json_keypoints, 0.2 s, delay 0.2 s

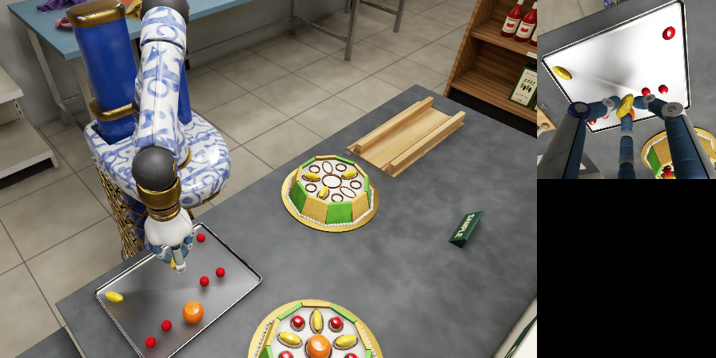R 436 -195 957, 0 0 -100, 74 68 -1, 20, tips 0 -18 147, 16 9 146, -16 9 146. Base. Camera 940 -404 1675, -53 49 -69, 68 74 1
{"arm": {"points": [436.2, -194.2, 1077.2, 421.0, -208.2, 957.3, 450.5, -181.0, 957.1], "thumb": [0.0, -17.7, 146.6], "index": [15.6, 9.4, 145.8], "middle": [-15.6, 9.3, 145.8]}, "base": [0.0, 0.0, 0.000]}

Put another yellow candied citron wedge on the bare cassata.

{"arm": {"points": [434.5, -69.2, 1079.8, 424.4, -78.2, 959.9, 441.9, -60.1, 959.7], "thumb": [0.0, -12.1, 144.4], "index": [11.5, 5.5, 143.8], "middle": [-10.8, 5.7, 143.1]}, "base": [0.0, -0.2, 0.000]}
